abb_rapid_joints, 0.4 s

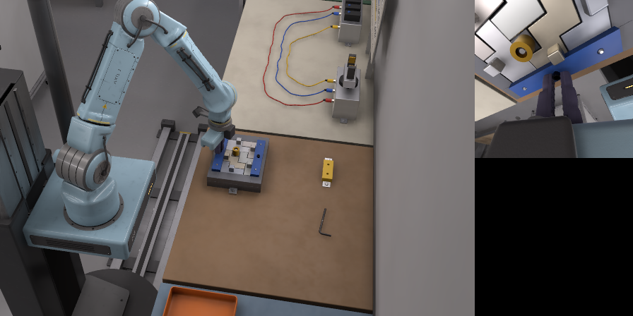R joints -70 34 -40 125 29 40 11, 375 258 916, 0 0 -100, -34 -94 0, 9. Torso joints 530. Base. Camera 611 -1035 2163, -10 71 -70, 99 16 2
MoveAbsJ [-70.1,34.4,-39.6,124.7,29.5,39.9,11.0], vmax, fine, tool0;
g_MoveTo 8.7;
Set_torso [530.3];
Set_base [0.0,0.0,0.0];

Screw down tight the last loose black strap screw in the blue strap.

MoveAbsJ [-79.5,41.7,-54.9,124.0,40.2,50.1,49.4], vmax, fine, tool0;
g_MoveTo 0.0;
Set_base [0.0,-0.1,0.0];
